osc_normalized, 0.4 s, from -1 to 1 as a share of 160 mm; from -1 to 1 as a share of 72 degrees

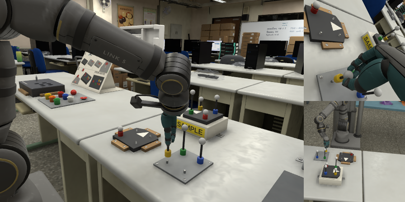R 415 -107 80, 0 0 -100, 81 59 0, 12, tips 13 24 104, 17 51 105, 3 47 106. Base. Camera 34 -434 326, 67 69 -28, 72 -69 2

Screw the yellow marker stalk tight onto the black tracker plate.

[0.026, 0.066, 0.068, -0.005, 0.005, 0.111, 1.00, 0.000, 0.000, 0.000, 0.000, 0.000, 0.000, 0.000, 0.000, 0.000, 0.000, 0.000, 0.000]
